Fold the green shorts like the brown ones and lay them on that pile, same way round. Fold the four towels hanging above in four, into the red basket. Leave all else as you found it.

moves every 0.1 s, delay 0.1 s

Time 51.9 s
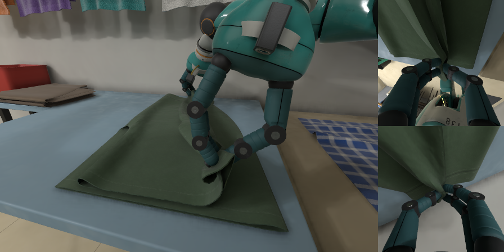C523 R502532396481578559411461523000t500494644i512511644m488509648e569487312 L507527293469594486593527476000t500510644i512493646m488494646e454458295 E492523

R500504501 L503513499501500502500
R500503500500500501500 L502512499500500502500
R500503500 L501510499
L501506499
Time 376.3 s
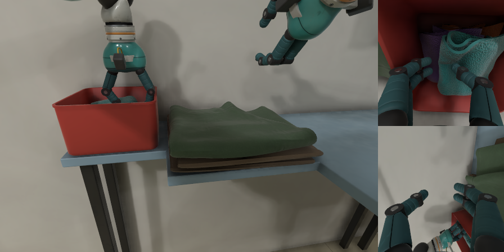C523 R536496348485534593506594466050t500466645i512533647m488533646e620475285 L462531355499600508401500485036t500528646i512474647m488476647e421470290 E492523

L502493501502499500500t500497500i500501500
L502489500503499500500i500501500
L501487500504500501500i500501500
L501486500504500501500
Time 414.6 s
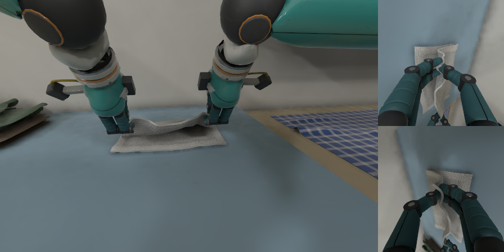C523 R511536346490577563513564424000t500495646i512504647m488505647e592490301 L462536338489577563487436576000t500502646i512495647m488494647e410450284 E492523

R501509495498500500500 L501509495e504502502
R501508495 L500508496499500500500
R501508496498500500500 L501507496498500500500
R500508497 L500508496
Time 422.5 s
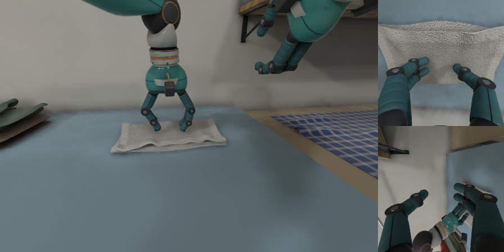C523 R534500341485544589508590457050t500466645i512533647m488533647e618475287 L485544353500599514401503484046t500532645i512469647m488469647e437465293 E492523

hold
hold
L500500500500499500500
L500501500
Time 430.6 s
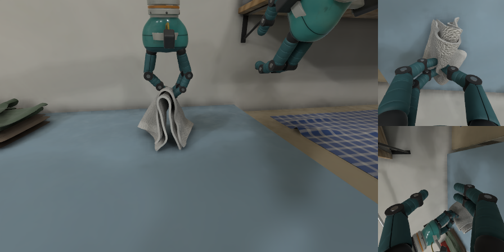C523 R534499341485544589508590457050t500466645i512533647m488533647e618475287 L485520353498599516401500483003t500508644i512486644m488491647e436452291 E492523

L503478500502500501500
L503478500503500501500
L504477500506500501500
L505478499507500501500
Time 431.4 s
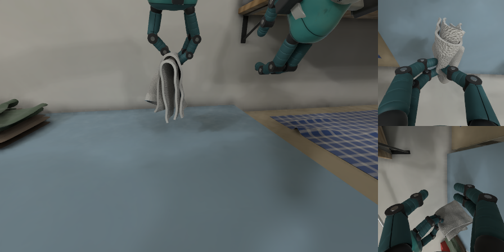C523 R534500341485544589508590457050t500466645i512533647m488533647e618475286 L490500353495594533401500484002t500508644i512486644m488491647e436438288 E492523

L507485500506500501500
L508484500505500501500
L507488499504500501500
L505492500503500500500
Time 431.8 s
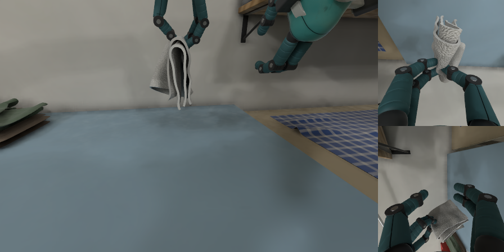C523 R534499341485544589508590457050t500466645i512533647m488533647e618475287 L493493353493591540401499484002t500508644i512486644m488491647e438434287 E492523

L502496500502500500500
hold
L500500500
hold
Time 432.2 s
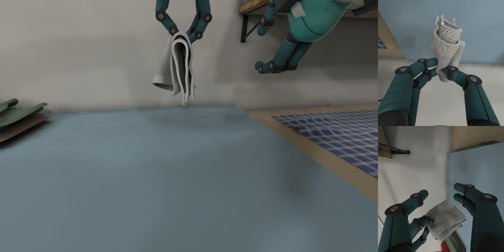C523 R534499341485544589508590457050t500466645i512533647m488533647e618475287 L493492353493591542401500484002t500508644i512486644m488491647e438434286 E492523

hold
hold
hold
hold
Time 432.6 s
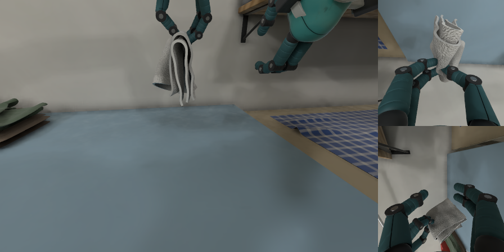C523 R534499341485544589508590457050t500466645i512533647m488533647e618475287 L493492353493591542401500484002t500508644i512486644m488491647e438434286 E492523

hold
hold
hold
hold
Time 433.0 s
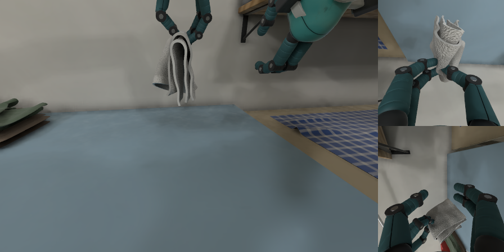C523 R534499341485544589508590457050t500466645i512533647m488533647e618475287 L493492353493591542401500484002t500508644i512486644m488491647e438434286 E492523

hold
hold
hold
hold
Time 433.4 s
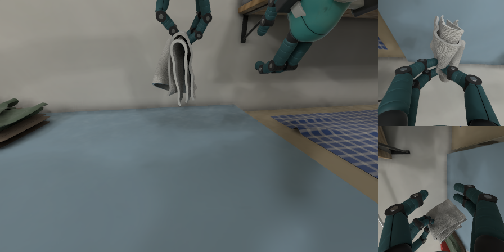C523 R534499341485544589508590457050t500466645i512533647m488533647e618475287 L493492353493591542401500484002t500508644i512486644m488491647e438434286 E492523

hold
hold
hold
hold
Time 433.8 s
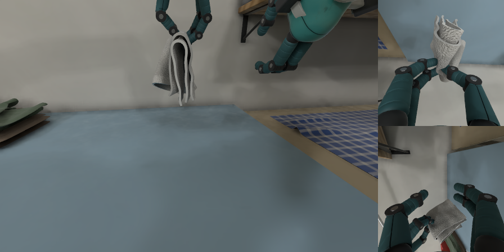C523 R534499341485544589508590457050t500466645i512533647m488533647e618475287 L493492353493591542401500484002t500508644i512486644m488491647e438434286 E492523

hold
hold
hold
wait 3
L493500499
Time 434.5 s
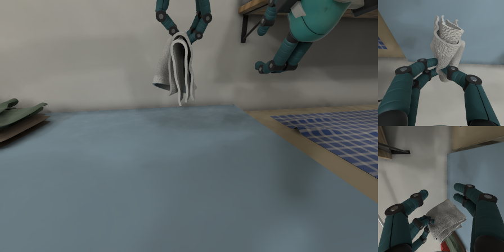C523 R534499341485544589508590457050t500466645i512533647m488533647e618475287 L493492353493591542401500484002t500508644i512486644m488491647e438434286 E492523

L486499498
L480498498
L479498497
L476498497501499500500
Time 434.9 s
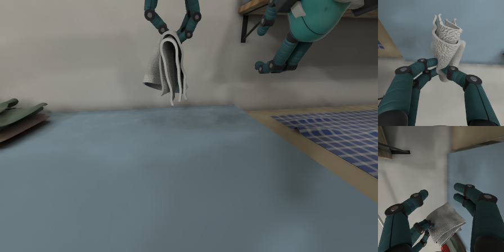C523 R534499341485544589508590457050t500466645i512533647m488533647e618475287 L487492352493591542401500484002t500508644i512486644m488491647e433433286 E492523

L474497497e477494492
L471497496e476492490
L470497496500500501500e475495490
L469496496
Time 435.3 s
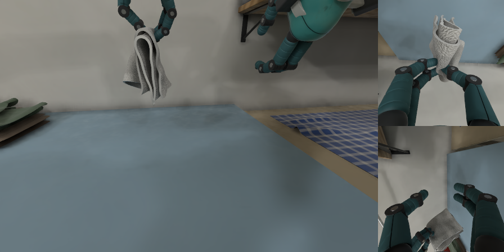C523 R534499341485544589508590457050t500466645i512533647m488533647e618475287 L474491350493590543401500484002t500508644i512486644m488491647e420431281 E492523

L468498496501500500500
L466498495
L465496495
L464496495
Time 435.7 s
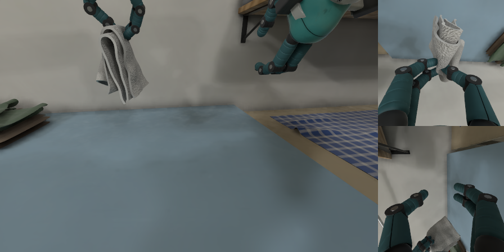C523 R534500341485544589508590457050t500466645i512533647m488533647e618475286 L459490347493590543401500484002t500508644i512486644m488491647e407431275 E492523

L464497495501500501500e475498483
L464498495e477497482
L465497495
L465497495501499500500
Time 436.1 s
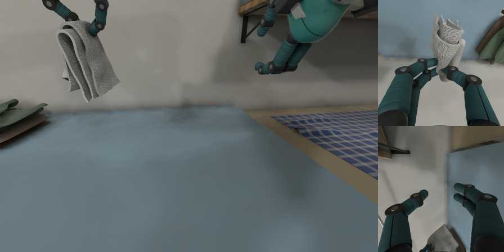C523 R534500341485544589508590457050t500466645i512533647m488533647e618475287 L444489345493589544401500484002t500508644i512486644m488491647e396431267 E492523

L466496495
L468497496
L470498496500500501500
L472498496
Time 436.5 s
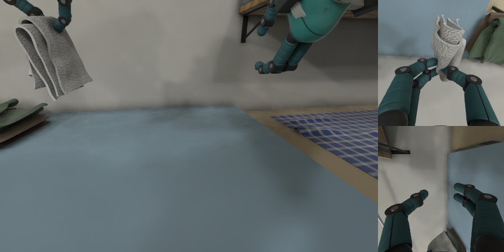C523 R534499341485544589508590457050t500466645i512533647m488533647e618475287 L431488343493589545401500483002t500508644i512486644m488491647e389432261 E492523

L473497496
L475497496501500500500e488500484
L477498497e490500486
L481498497e492501489
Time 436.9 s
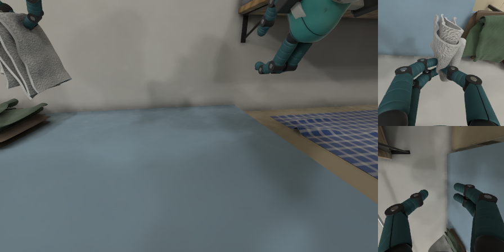C523 R534499341485544589508590457050t500466645i512533647m488533647e618475287 L420487341492589546401500484002t500508644i512486644m488491647e383433254 E492523

L484499498e494500491
L490499499e497500495
hold
L500500500500499501500
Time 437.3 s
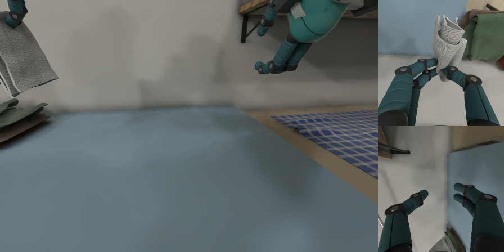C523 R534499341485544589508590457050t500466645i512533647m488533647e618475287 L415486340493589546401500484002t500508644i512486644m488491647e380433251 E492523

hold
L500500500500500500500
hold
L500500500
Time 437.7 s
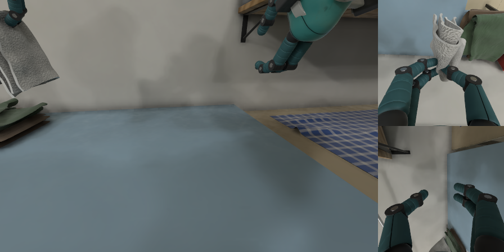C523 R534499341485544589508590457050t500466645i512533647m488533647e618475287 L414486340492588546401500483002t500508644i512486644m488491647e381433251 E492523

hold
hold
B500501500
B500504500
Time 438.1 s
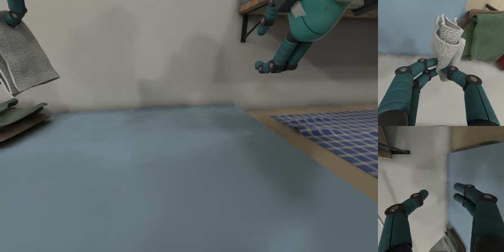C523 R534499341485544589508590457050t500466645i512533647m488533647e618475287 L414486340492588546401500483002t500508644i512486644m488491647e381433251 E492523

B500507500
B500509500
B500512500
B500515500
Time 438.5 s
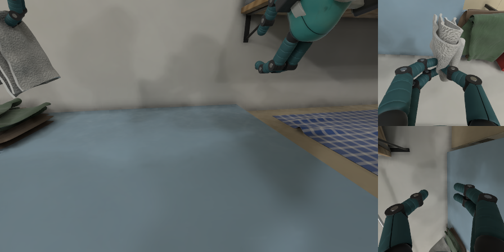C523 R534499341485544589508590457050t500466645i512533647m488533647e619475287 L415486340492588546401500483002t500508644i512486644m488491647e381433251 E492523

B500517500
B500520500
B500522500
B499524500
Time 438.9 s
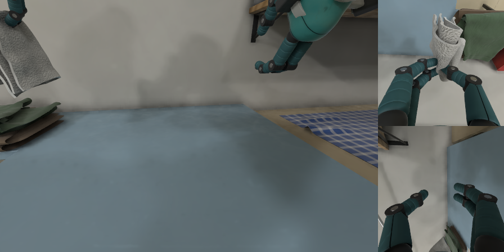C523 R534499341485544589508590457050t500466645i512533647m488533647e618475287 L415486340492588546401500483002t500508644i512486644m488491647e381433251 E492523

B499527500
B500529500
B500530500
B500532500
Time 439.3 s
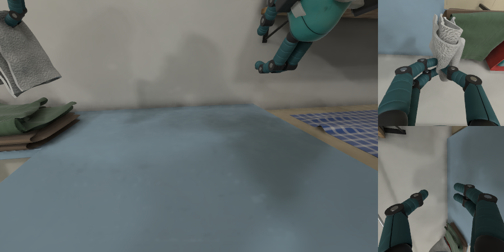C523 R534499341485544589508590457050t500466645i512533647m488533647e620475287 L415486340492588546401500483002t500508644i512486644m488491647e382433251 E492523

B500534500
B500535500
B499536500
B499537501
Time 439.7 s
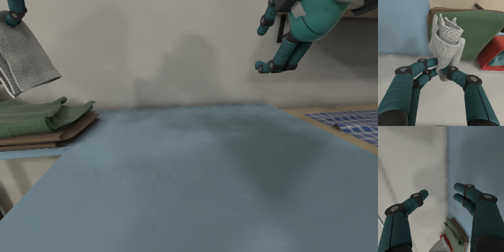C523 R534499341485544589508590457050t500466645i512533647m488533647e620475287 L415486340492588546401500483002t500508644i512486644m488491647e383433251 E492523

B500539501
B500539500
B500540500
B499540500
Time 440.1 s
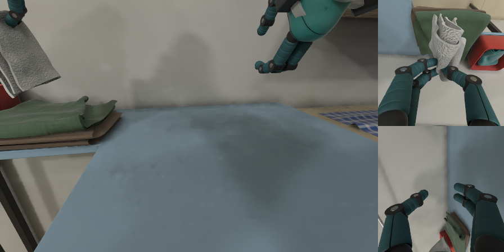C523 R534499341485544589508590457050t500466645i512533647m488533647e618475287 L415486340492589546401500483002t500508644i512486644m488491647e381433251 E492523

B499540500
B500539500
B500539500
B500538500
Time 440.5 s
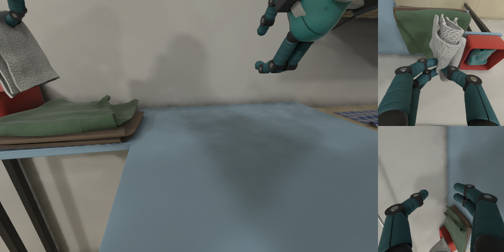C523 R534499341485544589508590457050t500466645i512533647m488533647e620475287 L415486340492588546401500483002t500508644i512486644m488491647e383433251 E492523

B500538500
B499537500
B499536500
B500535500
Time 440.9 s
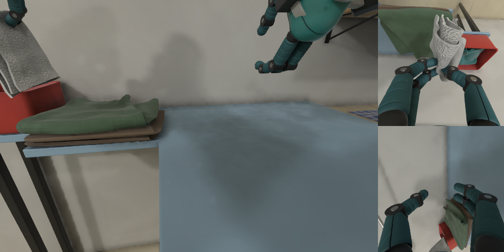C523 R534499341485544589508590457050t500466645i512533647m488533647e620475287 L415486340492589546401500483002t500508644i512486644m488491647e383433251 E492523

B500533500
B500531500
B500529500
B500527500
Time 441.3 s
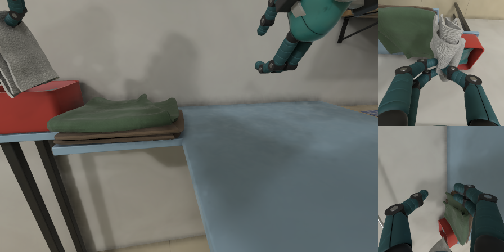C523 R534499341485544589508590457050t500466645i512533647m488533647e618475287 L415486340492588546401500483002t500508644i512486644m488491647e381433251 E492523

B499526500
B499524500
B500521500
B500518500
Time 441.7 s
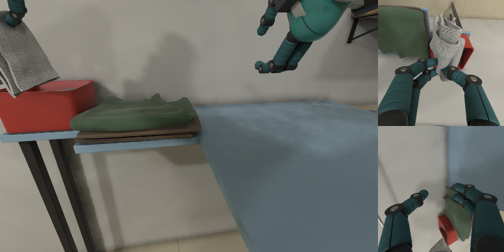C523 R534499341485544589508590457050t500466645i512533647m488533647e618475287 L414486340492588546401500483002t500508644i512486644m488491647e381433251 E492523

B500516500
B500514500
B500511501
B500508500
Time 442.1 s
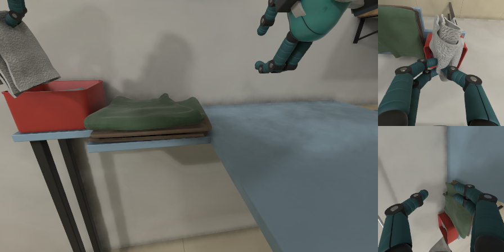C523 R534499341485544589508590457050t500466645i512533647m488533647e619475287 L415486340492588546401500483002t500508644i512486644m488491647e381433251 E492523

L501500500 B500505500
hold
B502502500
B506507500
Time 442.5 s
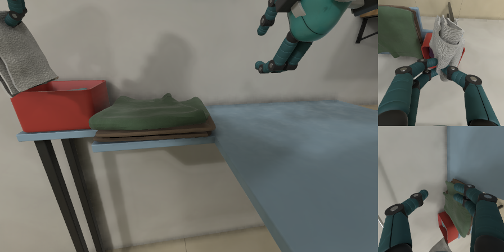C523 R534499341485544589508590457050t500466645i512533647m488533647e618475287 L415486340492588546401500483002t500508644i512486644m488491647e381433251 E492523

B511513500
B515519500
B519525500
B523529500
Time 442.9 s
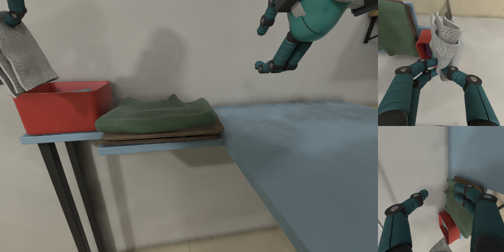C523 R534499341485544589508590457050t500466645i512533647m488533647e620475286 L414486340492588546401500483002t500508644i512486644m488491647e382433250 E491523

B526532500
B527534500
B529535500
B529535500
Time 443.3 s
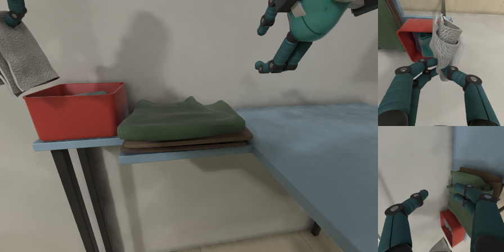C523 R534499341485544589508590457050t500466645i512533647m488533647e618475287 L414486340492588546401500483002t500508644i512486644m488491647e381433251 E492523

B527534500
B526532500
B524529500
B521526500
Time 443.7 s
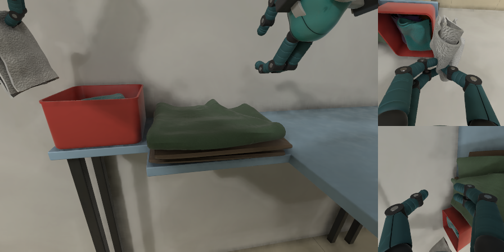C523 R534499341485544589508590457050t500466645i512533647m488533647e618475287 L415486340492588546401500483002t500508644i512486644m488491647e381433251 E492523

B516521500
B512515500
B508509500
hold
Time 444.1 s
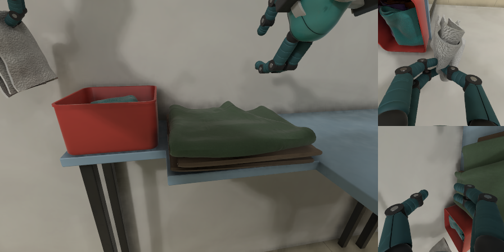C523 R534499341485544589508590457050t500466645i512533647m488533647e619475286 L414486340492589546401500483002t500508644i512486644m488491647e381433250 E492523

hold
hold
hold
hold
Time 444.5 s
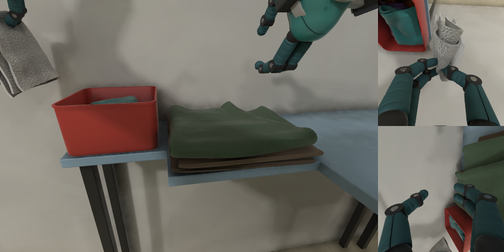C523 R534499341485544589508590457050t500466645i512533647m488533647e618475287 L414486340492588546401500483002t500508644i512486644m488491647e380433251 E492523

hold
hold
hold
hold
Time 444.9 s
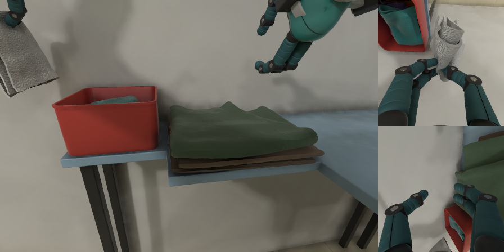C523 R534499341485544589508590457050t500466645i512533647m488533647e618475287 L415486340492588546401500483002t500508644i512486644m488491647e380433251 E492523

hold
hold
hold
hold
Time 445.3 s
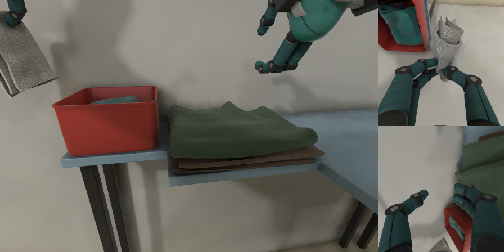C523 R534499341485544589508590457050t500466645i512533647m488533647e618475287 L415486340492588546401500483002t500508644i512486644m488491647e380433251 E492523

hold
hold
hold
hold
